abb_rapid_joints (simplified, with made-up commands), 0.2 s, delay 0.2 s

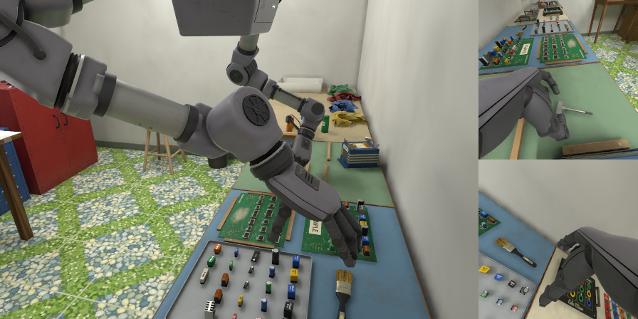R joints -66 53 136 -17 -39 66, 219 -351 1000, 0 -1 -100, 100 0 0, 96, tips 15 -12 123, 26 105 124, 5 106 125, -16 106 122, -40 102 103. L joints -29 28 98 63 -85 -72, 95 323 807, -49 0 -87, -21 97 12, 26, tips 15 -18 108, 23 -75 110, 5 -43 74, -11 -40 66, -27 -37 59. Torso joints 618. Base. Camera 224 -766 1316, -25 88 -40, 96 26 -2
T_ROB_R: MoveAbsJ [-66.2,53.2,135.7,-17.1,-39.3,65.9], v10, fine, tool0;
T_ROB_R: g_MoveTo 96.0;
T_ROB_R: Set_thumb [15.0,-12.1,123.1];
T_ROB_R: Set_index [25.9,105.4,124.4];
T_ROB_R: Set_middle [5.0,106.3,125.3];
T_ROB_R: Set_ring [-16.1,106.2,121.7];
T_ROB_R: Set_little [-39.7,102.0,103.2];
T_ROB_L: MoveAbsJ [-29.4,27.6,97.8,62.9,-85.5,-71.7], v10, fine, tool0;
T_ROB_L: g_MoveTo 25.9;
T_ROB_L: Set_thumb [15.2,-18.2,108.1];
T_ROB_L: Set_index [23.4,-74.7,109.6];
T_ROB_L: Set_middle [5.0,-43.5,73.8];
T_ROB_L: Set_ring [-11.4,-40.5,65.5];
T_ROB_L: Set_little [-27.0,-37.4,59.3];
Set_torso [618.1];
Set_base [0.0,0.0,0.0];

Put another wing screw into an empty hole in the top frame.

T_ROB_R: MoveAbsJ [-66.1,53.0,135.7,-16.8,-39.3,65.6], v10, fine, tool0;
T_ROB_R: Set_thumb [15.0,-12.0,123.1];
T_ROB_L: MoveAbsJ [-21.5,19.6,91.9,50.4,-102.4,-83.3], v300, fine, tool0;
T_ROB_L: g_MoveTo 25.7;
T_ROB_L: Set_thumb [15.2,-18.0,108.0];
T_ROB_L: Set_index [23.7,-74.7,109.5];
T_ROB_L: Set_middle [5.0,-43.3,73.2];
T_ROB_L: Set_ring [-11.6,-40.9,65.3];
T_ROB_L: Set_little [-27.4,-37.9,59.7];
